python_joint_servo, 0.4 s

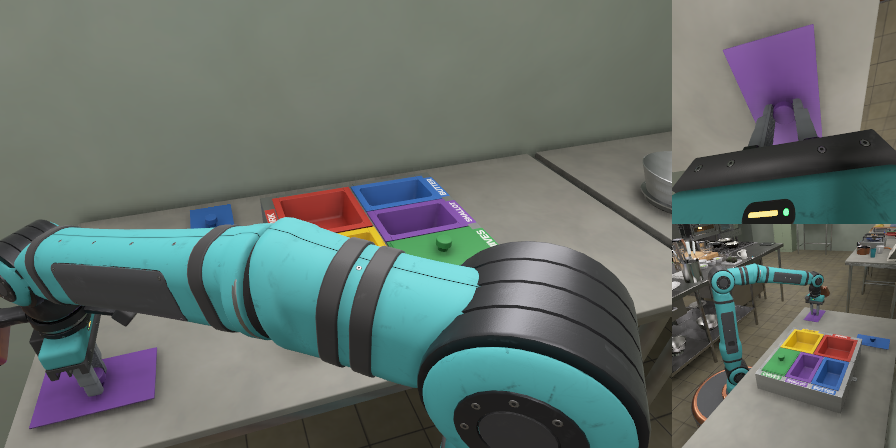R joints -47 -2 108 0 74 -41, 446 411 26, 0 0 -100, -100 3 0, 26. Camera -59 189 585, 79 -25 -57, -31 -95 -1
arm.servo_j([-0.820, -0.040, 1.885, -0.004, 1.296, -0.720])
arm.gripper.move(0.026)

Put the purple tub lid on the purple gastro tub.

arm.servo_j([-0.820, -0.052, 1.815, -0.004, 1.379, -0.721])
arm.gripper.move(0.000)
